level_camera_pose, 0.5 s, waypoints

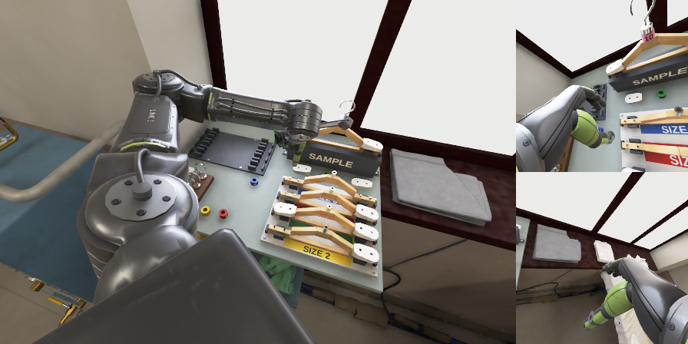R 517 239 153, 0 100 0, 81 0 59, 96, tips 15 -12 123, 21 106 124, 4 106 125, -13 107 122, -28 104 102. L 104 473 500, 3 100 1, 10 1 -99, 51, tips 15 -13 125, 24 -80 126, 7 -80 125, -10 -40 66, -22 -39 60. Base. Head 54 48. Camera 638, 0 74 67, 100 0 0
R629560288500600500581500559096t500500500i500500500m500500500r500500500l500500500 L526618375503600501510501401051t500500500i500500500m500500500r500500500l500500500 B500500500 E500500

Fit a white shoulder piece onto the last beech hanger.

L479619384500600501563500423051i500499500r500500499
